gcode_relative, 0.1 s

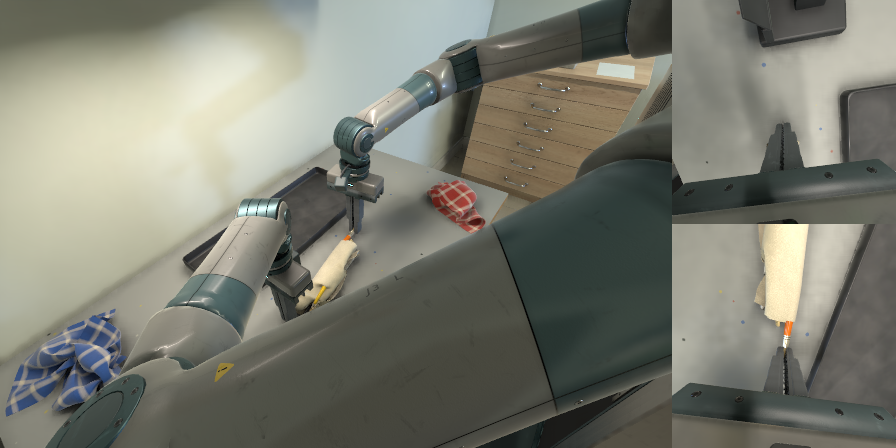R 560 22 794, 0 0 -100, 99 13 0, 3. L 519 319 796, 0 0 -100, 100 -2 0, 2. Base. Camera 194 531 1378, 48 -56 -67, -79 -61 -5

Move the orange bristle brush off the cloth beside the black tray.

T1 G91 G1 X0.2 Y-2.5 Z0.1 A0.0 B0.0 C0.0 S0.0
T2 G91 G1 X0.0 Y0.0 Z0.0 A0.0 B0.0 C0.0 S0.5
